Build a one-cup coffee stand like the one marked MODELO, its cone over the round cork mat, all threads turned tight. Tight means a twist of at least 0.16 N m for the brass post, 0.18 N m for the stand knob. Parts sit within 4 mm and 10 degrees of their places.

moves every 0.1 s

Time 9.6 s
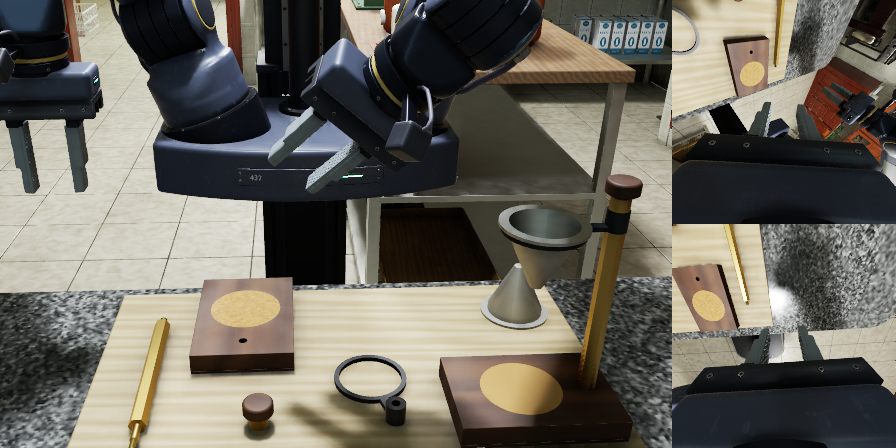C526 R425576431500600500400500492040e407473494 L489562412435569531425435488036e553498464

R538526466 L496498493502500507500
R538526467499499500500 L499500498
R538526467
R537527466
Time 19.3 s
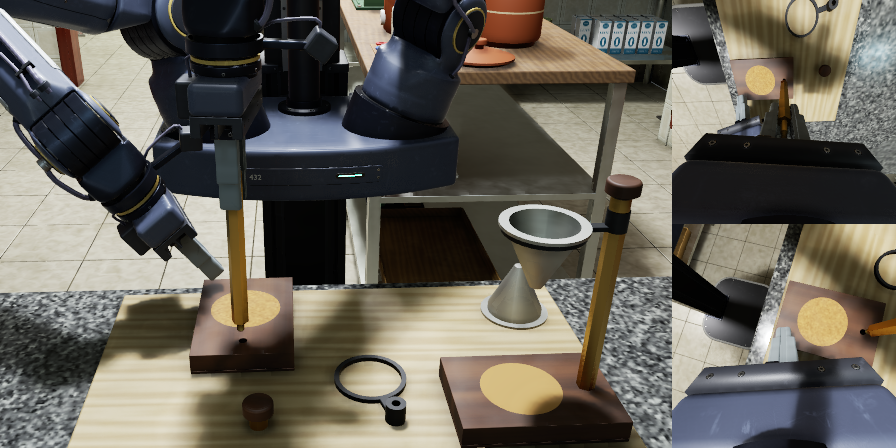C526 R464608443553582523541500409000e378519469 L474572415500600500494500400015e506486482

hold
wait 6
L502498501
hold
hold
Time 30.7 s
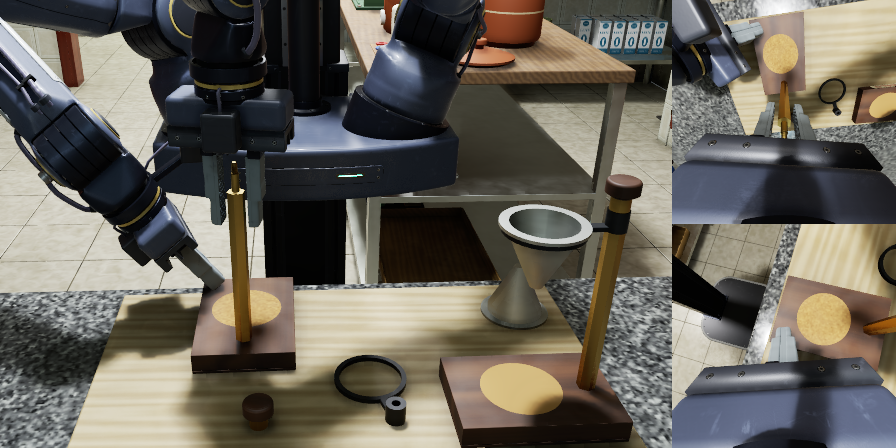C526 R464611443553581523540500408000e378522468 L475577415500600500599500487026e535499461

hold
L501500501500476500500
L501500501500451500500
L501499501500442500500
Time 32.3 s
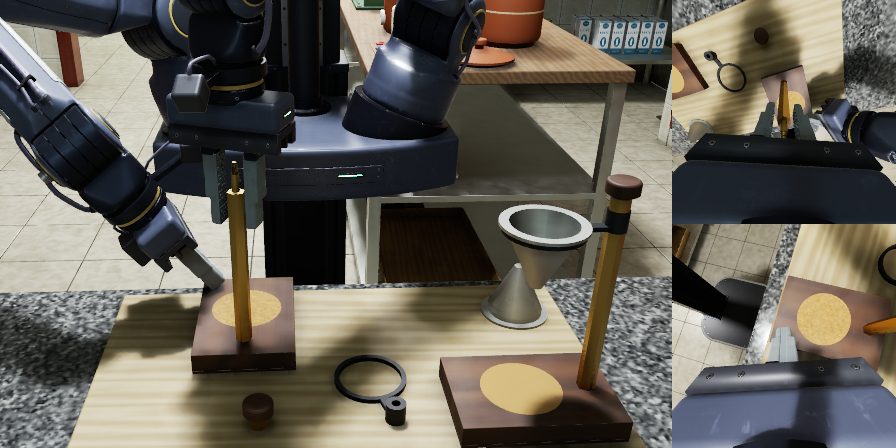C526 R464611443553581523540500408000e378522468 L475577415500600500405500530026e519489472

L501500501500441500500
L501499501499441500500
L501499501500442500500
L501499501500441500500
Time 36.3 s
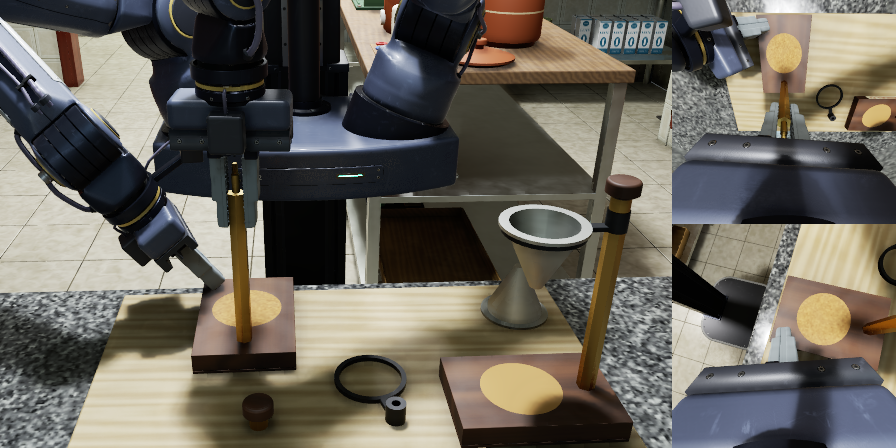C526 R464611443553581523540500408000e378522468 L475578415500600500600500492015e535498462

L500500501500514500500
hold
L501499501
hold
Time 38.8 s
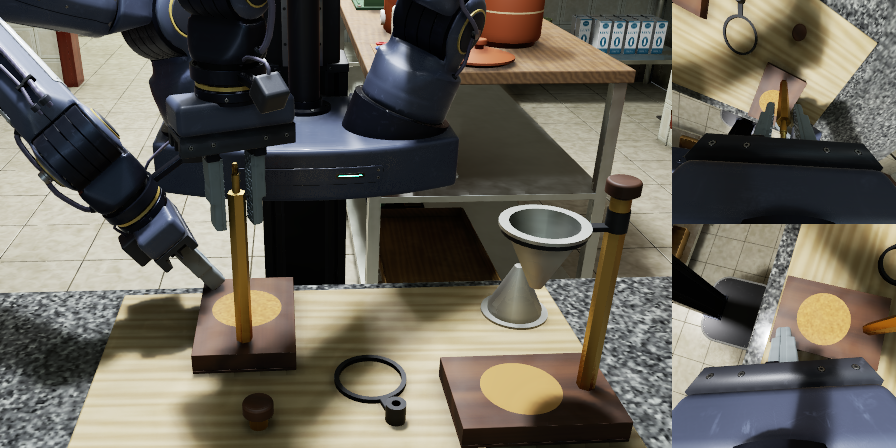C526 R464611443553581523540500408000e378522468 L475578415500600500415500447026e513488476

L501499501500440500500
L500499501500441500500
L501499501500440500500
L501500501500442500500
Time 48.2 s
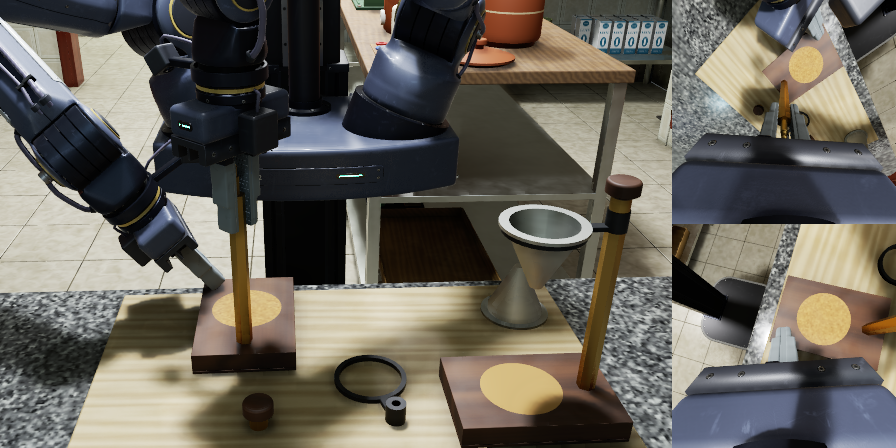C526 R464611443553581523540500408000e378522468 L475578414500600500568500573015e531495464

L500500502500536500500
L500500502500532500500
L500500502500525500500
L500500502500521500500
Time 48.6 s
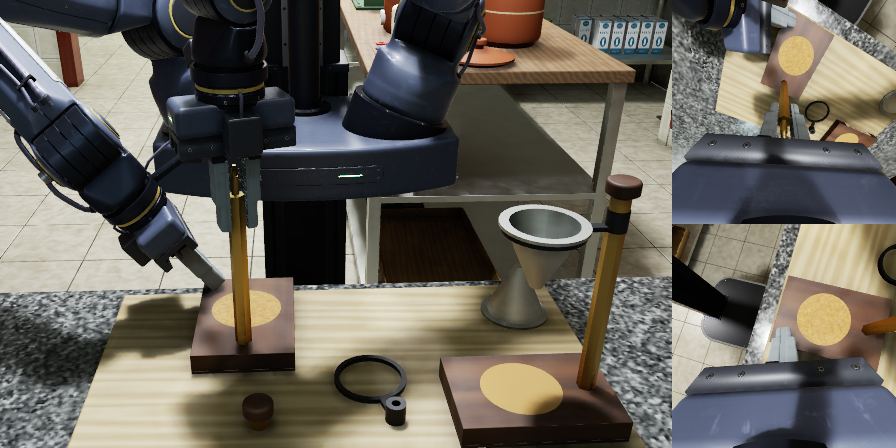C526 R464611443553581523540500408000e378522468 L475578414500600500593500537016e533497463

L501500502500514500500
hold
hold
L501500501500501500525
hold
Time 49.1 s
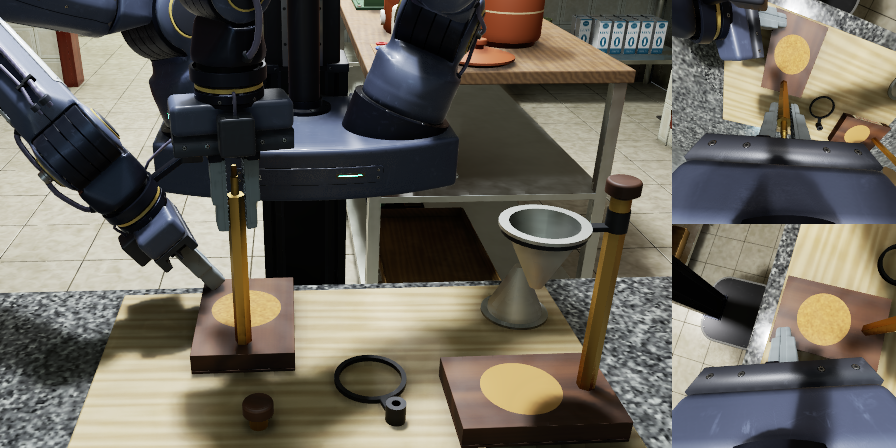C526 R464611443553581523540500408000e378522468 L475578415500600500596500526017e533498462

hold
hold
hold
L501499501
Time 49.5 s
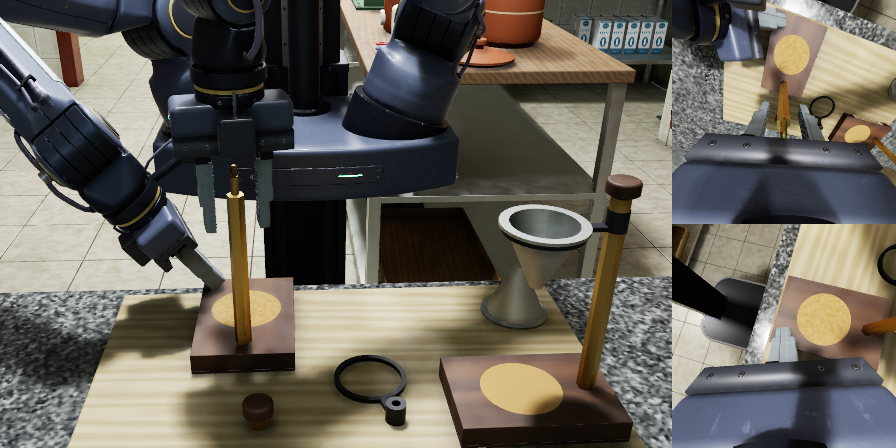C526 R464611443553581523540500408000e378522468 L475578415500600500597500526042e533498462

L501497501
L501488501
L501476501
L500463500
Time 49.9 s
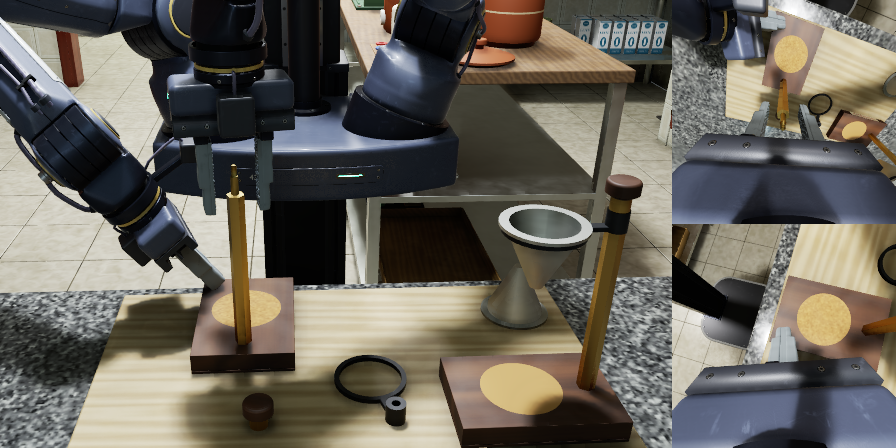C526 R464611443553581523540500408000e378522468 L475572415500600500597500526042e534496463

L501456500
L506463498500496500500
L512477495500489500500
L517496491500474500500e507500500
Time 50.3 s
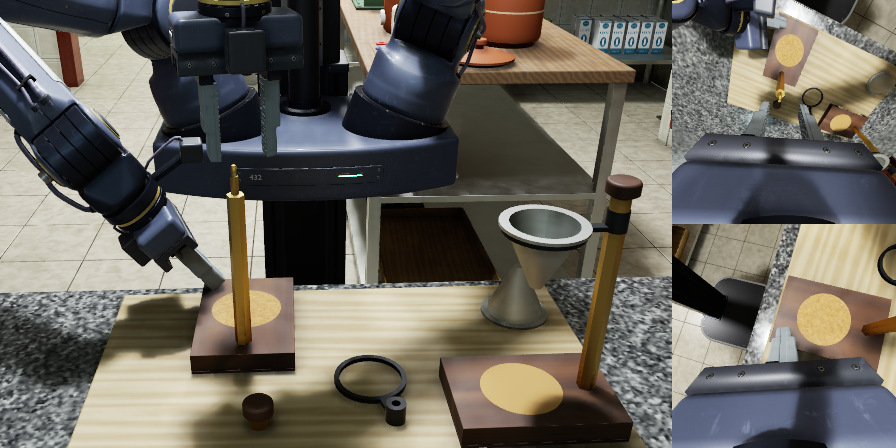C526 R464611443553581523540500408000e378522468 L478559413500600500593500536042e534492467

L520509489500460500500
L523517488500449500500
L521517489500446500500
L520518489500443500500
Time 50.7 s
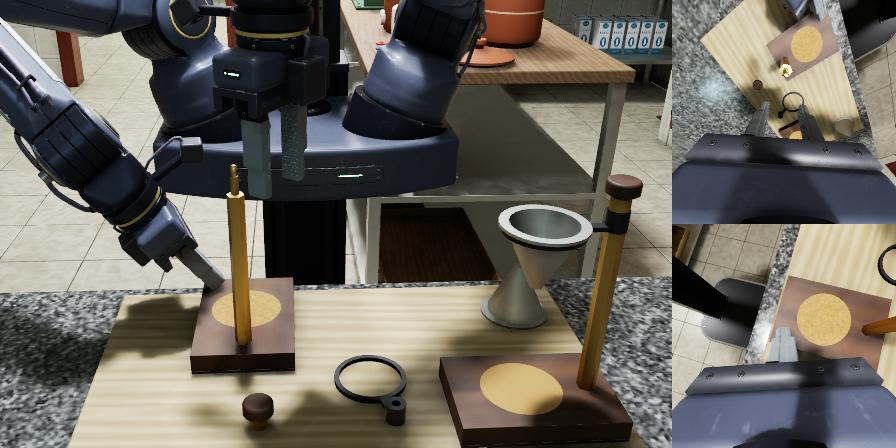C526 R464611443553581523540500408000e378522468 L487566408500600500544500590042e537492466

L519517489500444500500
L520518489500444500500
L520518489500444500500
L520518489500443500500
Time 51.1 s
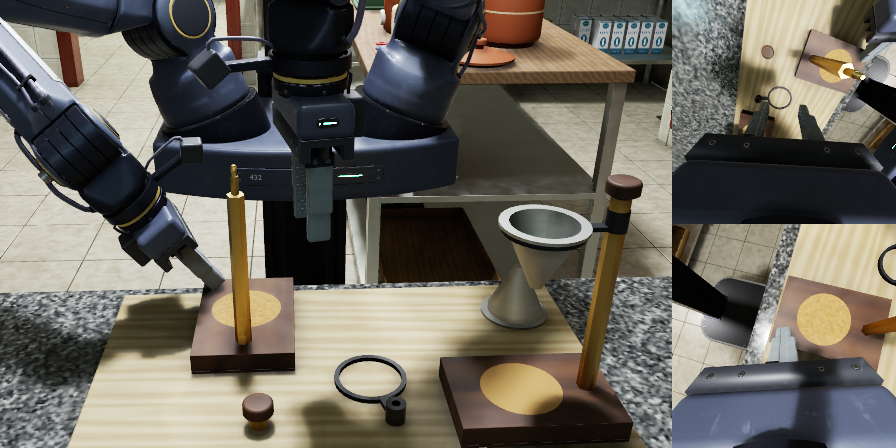C526 R464611443553581523540500408000e378522468 L495574403500600500463500593042e536493466

L519517490499444500500
L520518490499443499500
L520518489500443500500
L520518488500442500500
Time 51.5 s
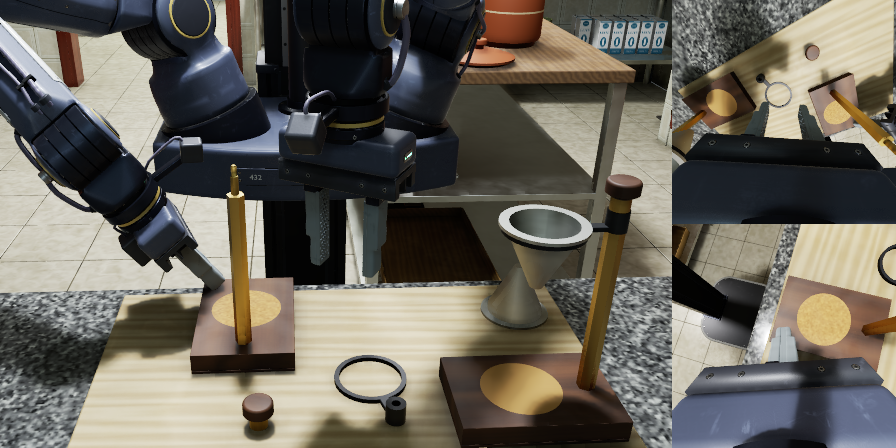C526 R464611443553581523540500408000e378522468 L503581398500600500406500535042e534494465

L520518489500443500500
L519519490500442500500
L519520491500443500500
L518523491499446500500
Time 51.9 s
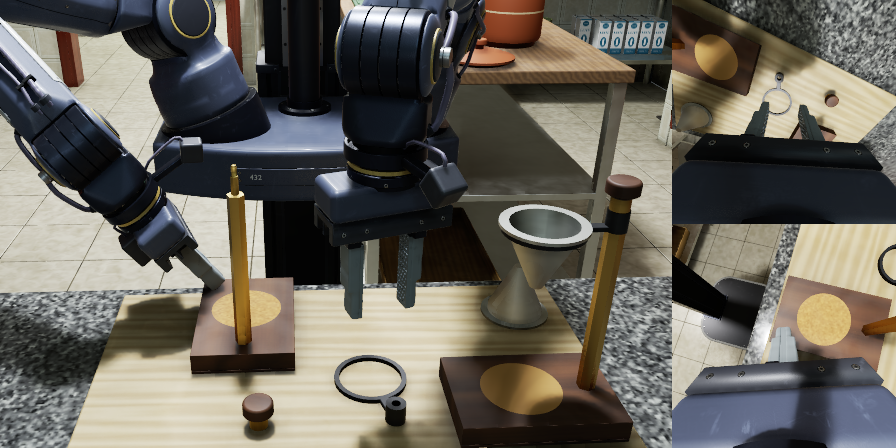C526 R464611443553582523540500408000e378522468 L511590393500600501411500454042e531498462

L516526491499452500500
L511524494500469500500
L507520497500484500500
L503511500
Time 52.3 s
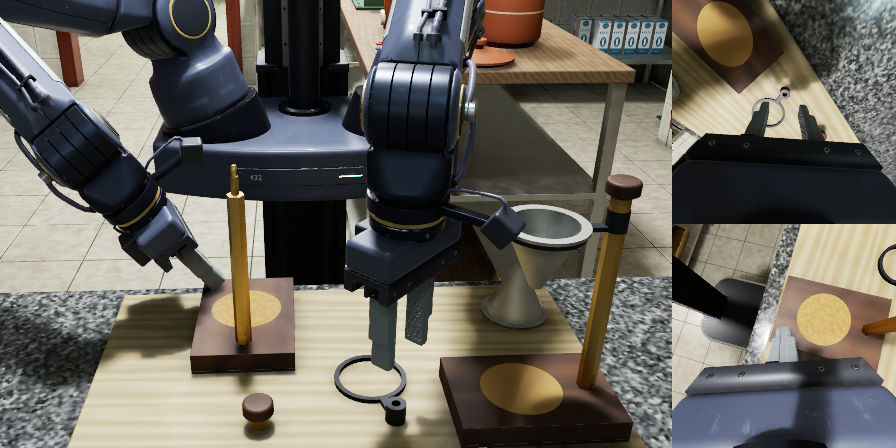C526 R464611443553581523540500408000e378522468 L515599391500600501436501423042e530504459

L501505501
hold
hold
hold
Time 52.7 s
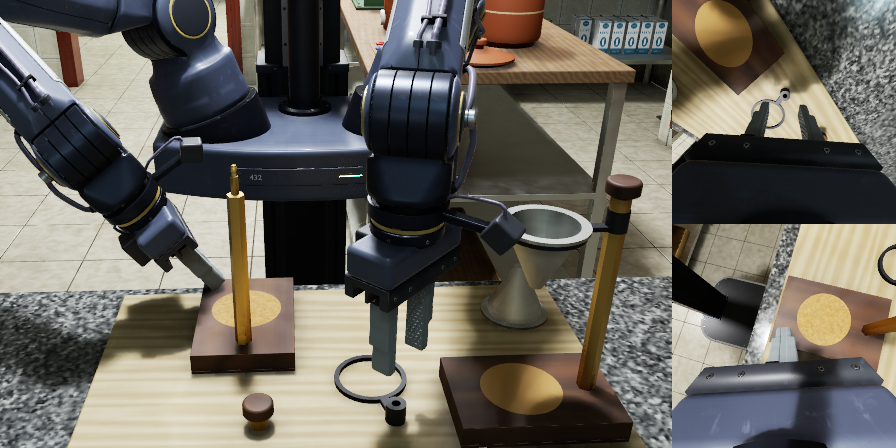C526 R464611443553582523540500408000e378522468 L515600391500600500436500423042e530504458

L500511501
L500522501
L500530501
L500530500
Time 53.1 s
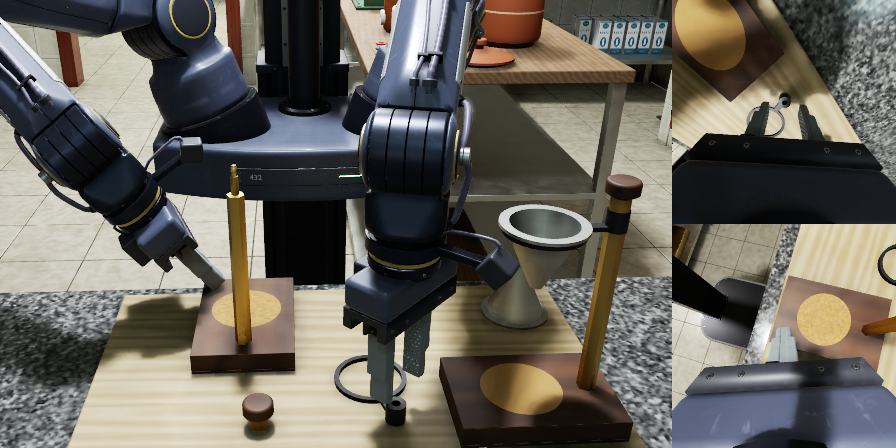C526 R464611443553582523540500408000e378522468 L515610391500600501436501423042e529509456

L500526501
L500519501
L501510501
hold
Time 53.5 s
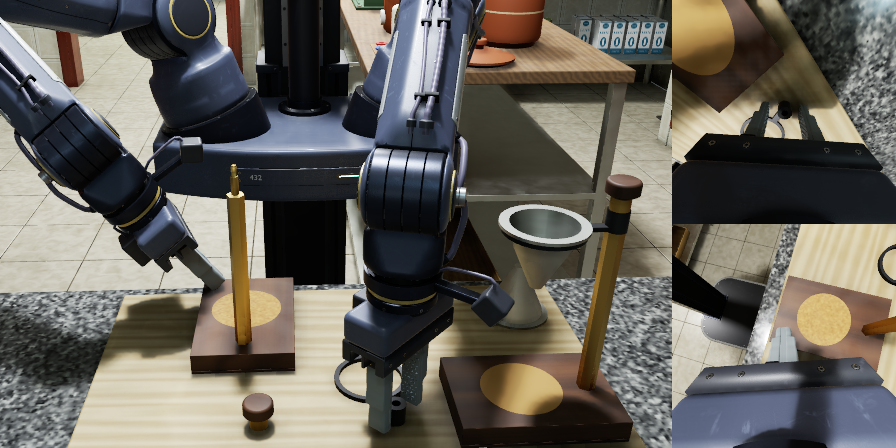C526 R464611443553581523540500408000e378522468 L515617391500600500436500423042e528514454

hold
L500499500500500500465
hold
hold
L501499501
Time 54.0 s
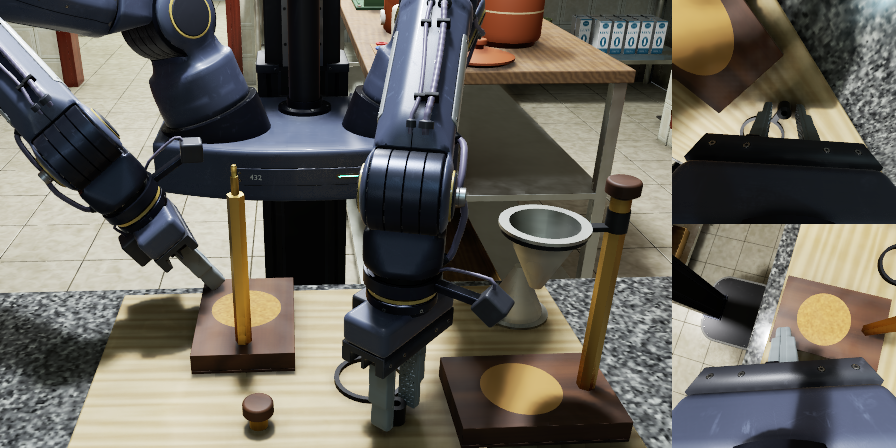C526 R464611443553582523540500408000e378522468 L515617391500600500436500423026e528514454

hold
hold
hold
hold
L500488501
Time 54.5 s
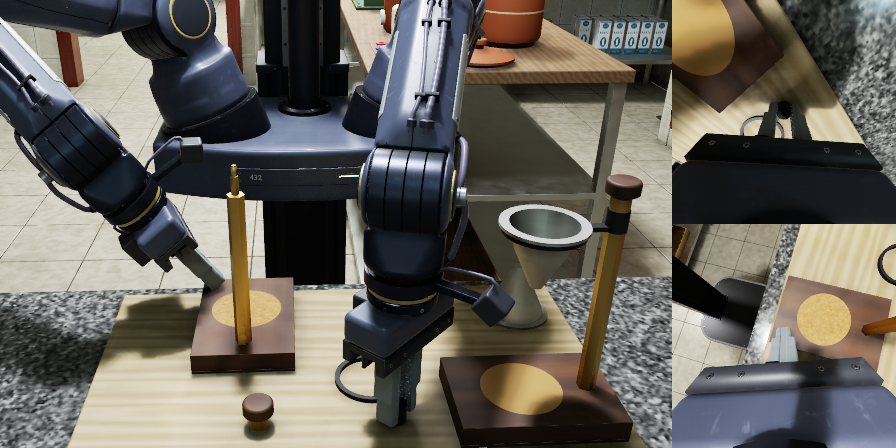C526 R464611443553581523540500408000e378522468 L515616391500600501436501423019e528514454

L499475502
L493461505500503500500
L485451510500507500500
L475447515500510500500
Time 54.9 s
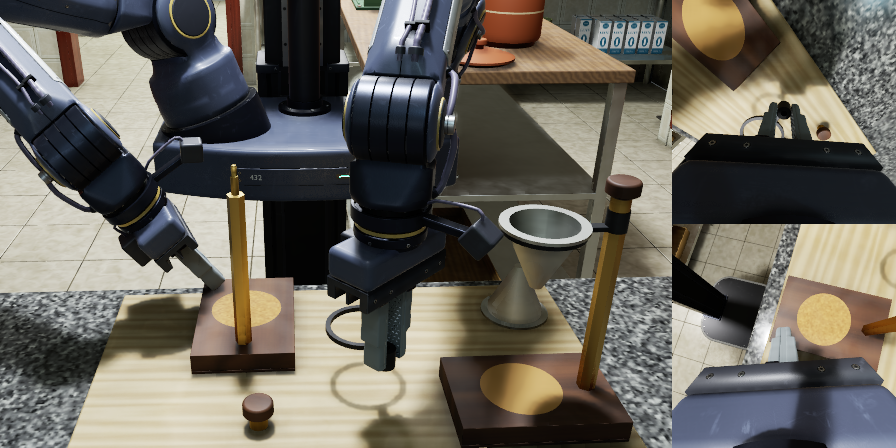C526 R464611443553582523540500408000e378522468 L511602392500600500433500426019e528504459

L469448520500512500500
L466450522501512500500
L465450523501512500500
L465451523501509500500
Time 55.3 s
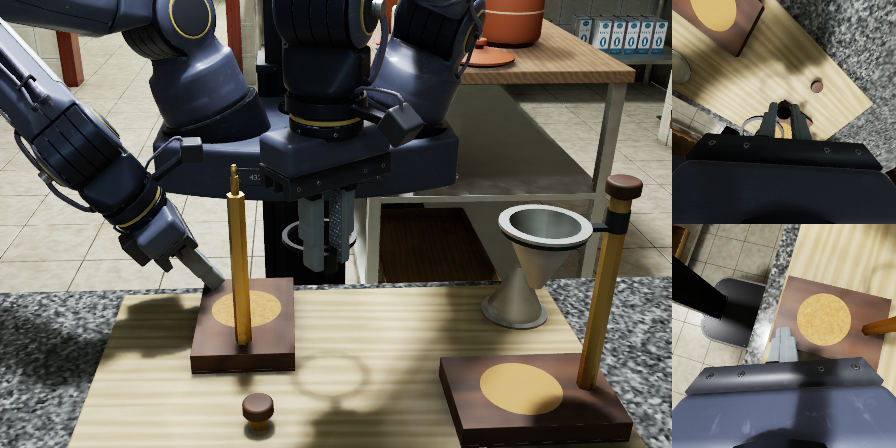C526 R464611443553581523540500408000e378522468 L498581401500600500421500439019e524492468

L465451522500505500500
L466452521500502500500
L467454521
L471463519
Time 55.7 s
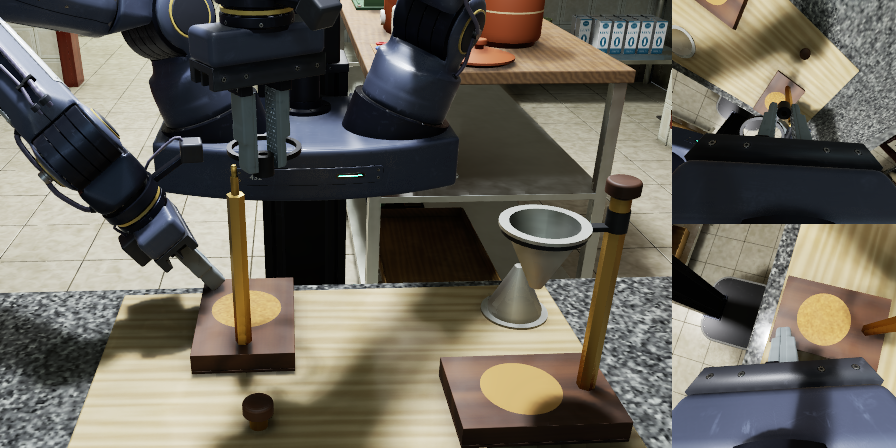C526 R464611443553581523540500408000e378522468 L483560410500600500418500443019e519484477

L476476516
L484493511
L492505506
L498508503
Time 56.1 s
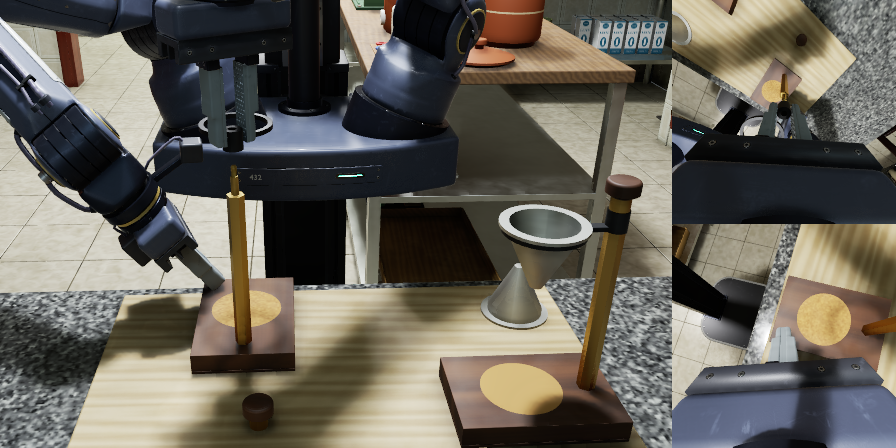C526 R464611443553581523540500408000e378522468 L475556414500600500418501443019e516483480

L500504501
L501502501
hold
hold
hold
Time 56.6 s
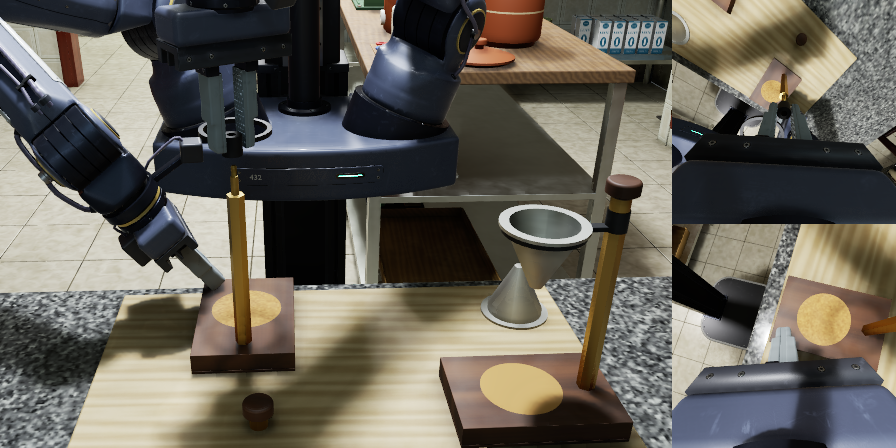C526 R464611443553581523540500408000e378522468 L475557414500600500418500443019e516483479

L501504501
L502510501
L502513501
L501513501
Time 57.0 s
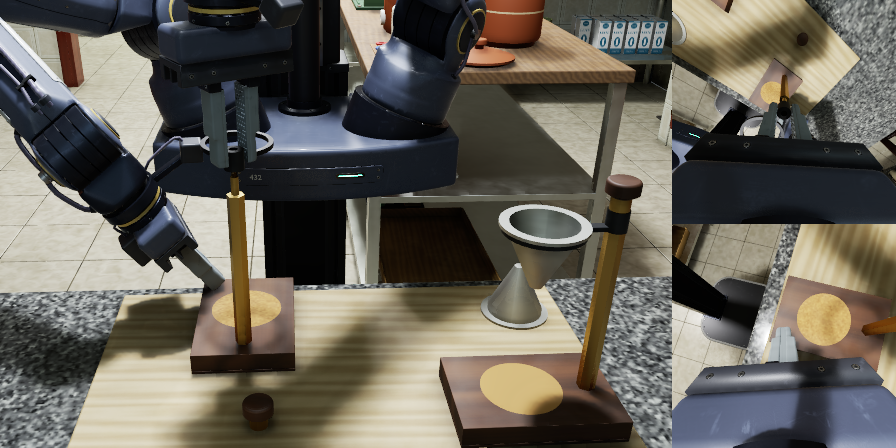C526 R464611443553581523540500408000e378522468 L475562414500600500418500443019e516484479

L501512501
L501512501
L501511501
L501510501
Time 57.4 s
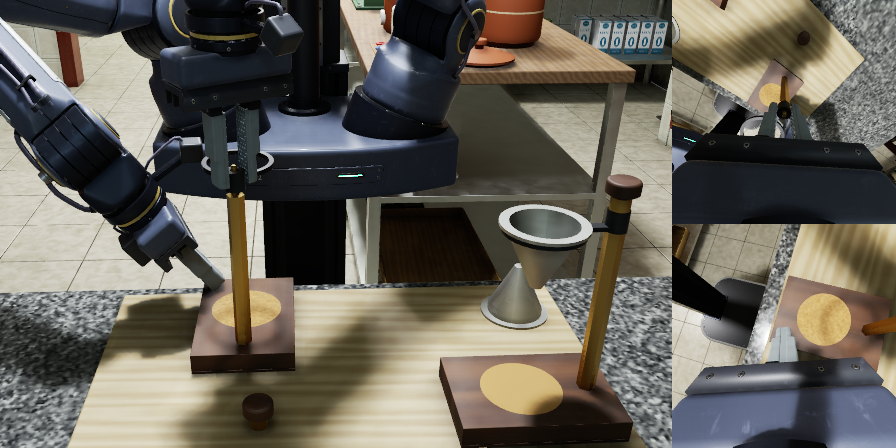C526 R464611443553581523540500408000e378522468 L475567415500600500418500443019e515485478

L501505501
hold
hold
L501500501499500500517
hold
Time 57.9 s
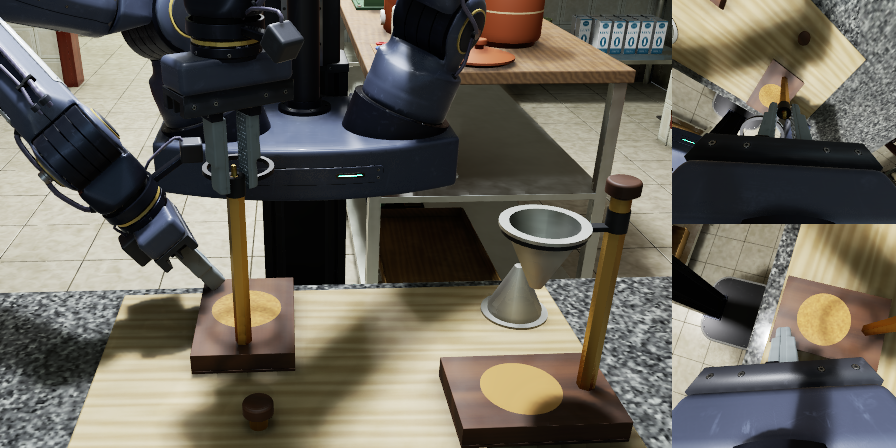C526 R464611443553581523540500408000e378522468 L475568415500600500418500443019e515485478

hold
hold
hold
hold
L501494501
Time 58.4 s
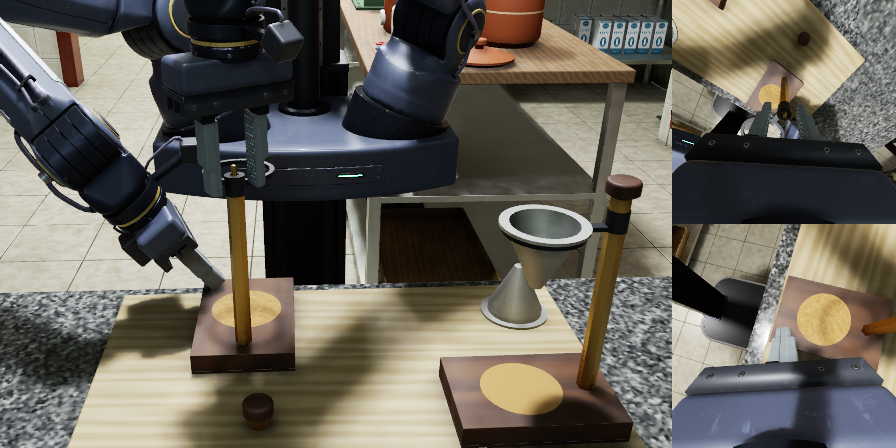C526 R464611443553581523540500408000e378522468 L475568415500600499418500443036e515485478

L501484501
L501477499
L502476496
L503489490500500500518
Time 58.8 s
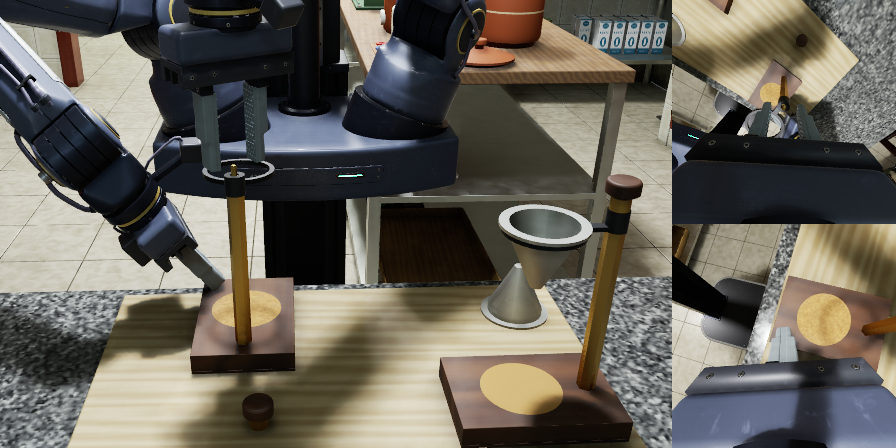C526 R464611443553581523540500408000e378522468 L475560414500600499418500443036e516484479

L505509482
L508529474
L509541469500498500500
L510547467500492500500
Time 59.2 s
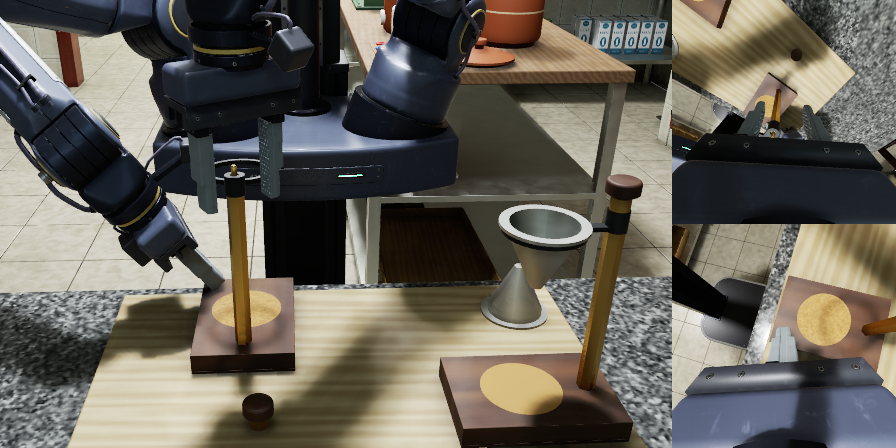C526 R464611443553581523540500408000e378522468 L478570403501600500419501442054e514493470

L509549468500484501500
L509549471500478501500
L508548475499477500500
L505539483499483500500
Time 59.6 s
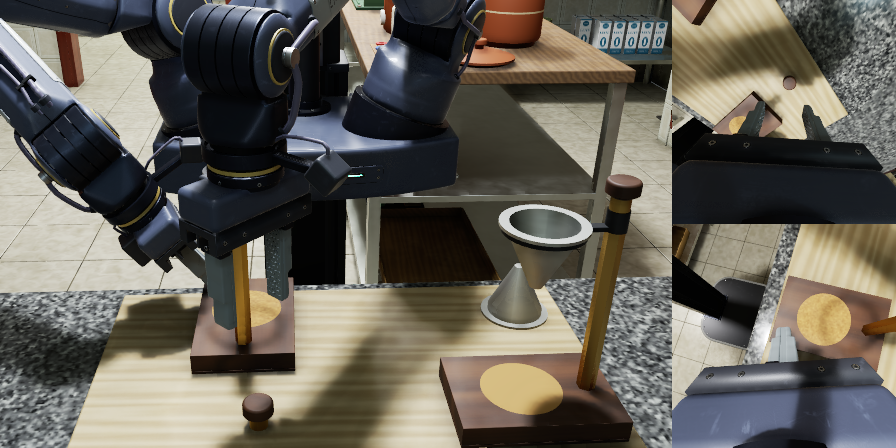C526 R464611443553581523540500408000e378522468 L481591391500600501438501422054e511510460

L503528491499490500500
L502516497
L500507500
hold
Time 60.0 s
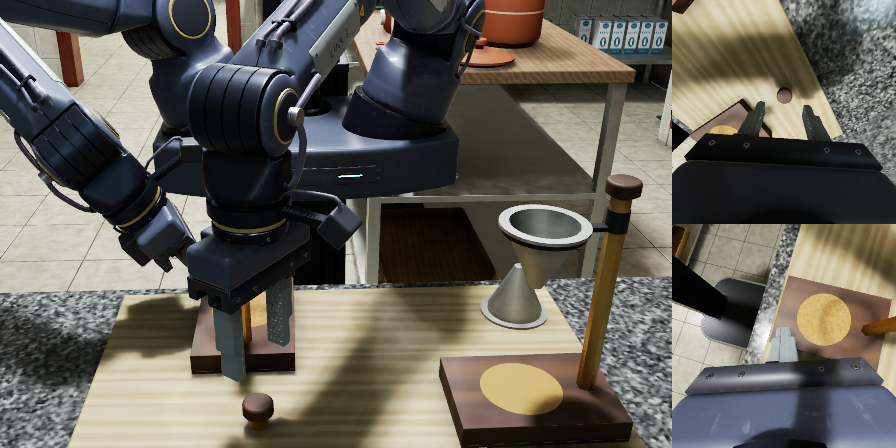C526 R464611443553581523540500408000e378522468 L482599388500600500445500417054e510516457

hold
hold
L500511501
L500523501
